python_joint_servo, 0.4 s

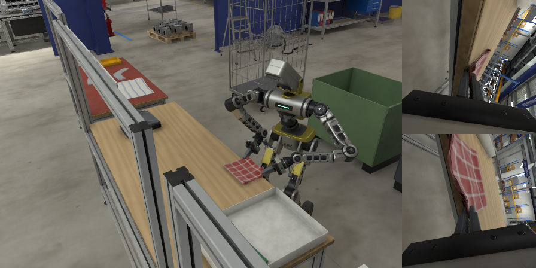R joints 103 4 -144 131 -161 97 71, 418 -87 816, 91 -2 -41, 40 -17 90, 5. L joints 40 52 -63 115 -147 25 -53, 491 85 816, 65 -64 -41, 41 -17 90, 4. Torso joints 315. Base. Camera 1815 791 1977, -64 -57 -51, -63 77 -6
right.servo_j([1.805, 0.069, -2.516, 2.282, -2.807, 1.694, 1.232])
right.gripper.move(0.005)
left.servo_j([0.690, 0.914, -1.103, 2.006, -2.570, 0.430, -0.925])
left.gripper.move(0.004)
torso.move(0.315)
base.move(0.000, 0.000, 0.000)

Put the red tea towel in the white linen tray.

right.servo_j([2.013, 0.250, -2.400, 2.362, -2.644, 1.419, 1.102])
right.gripper.move(0.001)
left.servo_j([0.950, 0.902, -1.171, 2.017, -2.232, 0.672, -0.992])
left.gripper.move(0.002)
